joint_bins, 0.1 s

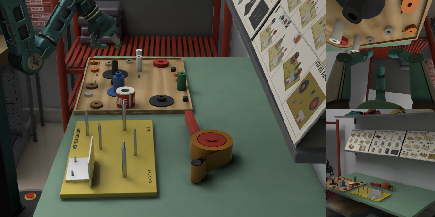R joints -69 2 134 -27 -103 -86, 236 363 102, 1 65 -76, -90 33 28, 40, tips 0 -28 153, 24 14 152, -25 14 153. Torso joints 636. Base. Camera 1036 -1183 688, -32 84 -44, 93 36 1

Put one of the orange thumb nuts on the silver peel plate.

125 128 131 124 129 109 69 128 128 128 128 128 128 128 128 128 128 128 128 128
